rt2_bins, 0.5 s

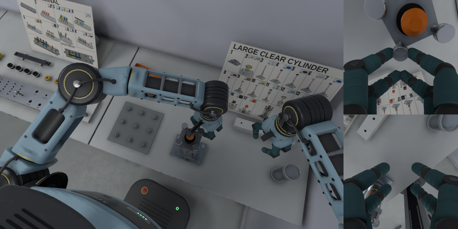R 473 -281 262, 0 0 -100, -63 -78 0, 30, tips 18 -23 131, 19 23 131, -19 23 131, -19 -23 131. L 448 -96 214, 0 0 -100, 36 93 0, 15, tips 19 15 131, 19 -16 132, -19 -6 128, -19 5 128. Base. Camera 212 -122 886, 32 21 -93, 45 -89 -5

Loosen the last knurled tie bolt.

0 128 128 128 128 128 128 187 128 128 128 128 128 128 128 128 128 128 128 128 128 129 128 128 128 150 254 128 127 127 128 130 126 128 130 127 128 126 126 128 128 128
